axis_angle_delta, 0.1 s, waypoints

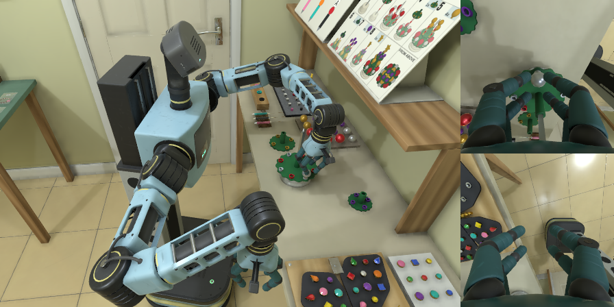R 335 -422 939, 0 0 -100, -100 -1 0, 36, tips 19 -26 131, 19 26 131, -19 26 131, -19 -26 131. L 473 21 890, -8 6 -99, -90 -43 5, 17, tips 19 17 131, 19 -17 131, -19 -17 131, -19 17 131. Base. Camera 340 -764 1601, -13 74 -65, 99 17 0

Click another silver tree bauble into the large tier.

right position: 0.0 0.1 0.0; rotation: 0.50 -0.50 0.71 0.2; gripper: 3.6; thumb: 0.0 0.0 0.0; index: 0.0 0.0 0.0; middle: 0.0 0.0 0.0; ring: 0.0 0.0 0.0
left position: 0.9 -0.6 1.4; rotation: 0.00 -0.02 1.00 38.4; gripper: 1.8; thumb: 0.0 0.0 0.0; index: 0.0 0.0 0.0; middle: 0.0 0.0 0.0; ring: 0.0 0.1 0.0
base: 0.0 0.0 0.0
